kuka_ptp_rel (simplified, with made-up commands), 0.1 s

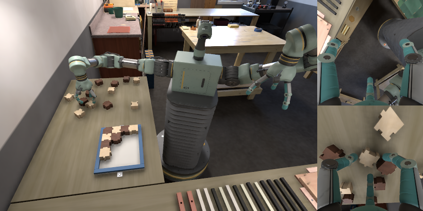R joints 109 99 -90 95 -145 140 -132, 276 -631 57, 0 0 -100, -27 -96 0, 67, tips 0 -41 146, 36 21 146, -36 21 146. L joints 151 57 -108 109 -105 145 -92, 317 309 291, 0 0 -100, 0 -100 0, 142, tips 0 82 147, 71 -41 147, -71 -41 147. Torso joints 249. Base. Camera 982 -50 703, -75 -14 -64, -21 98 3

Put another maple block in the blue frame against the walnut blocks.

R: PTP_REL {A1 -0.07, A2 0.06, A3 0.09, A4 -0.04, A5 -0.01, A6 0.00, A7 -0.10}
R: GRIP(67.7)
